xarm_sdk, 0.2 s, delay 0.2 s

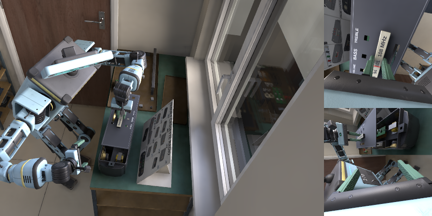R 394 -327 232, -5 85 -52, 37 -47 -80, 108. L 442 -14 200, -1 0 -100, -96 -26 1, 21. Base. Camera 877 -946 1461, -15 65 -75, 92 36 13
right.set_servo_cartesian([393.8, -327.2, 232.4, -123.1, -16.9, 14.0])
right.set_gripper_position(836)
left.set_servo_cartesian([442.3, -13.6, 200.0, 179.5, 0.4, -74.7])
left.set_gripper_position(166)
base.move(0.0, 0.0, 0.0)

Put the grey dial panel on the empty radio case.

right.set_servo_cartesian([393.7, -327.2, 232.3, -123.0, -16.9, 14.0])
left.set_servo_cartesian([446.7, -57.7, 179.7, 179.6, 0.2, -74.7])
left.set_gripper_position(97)
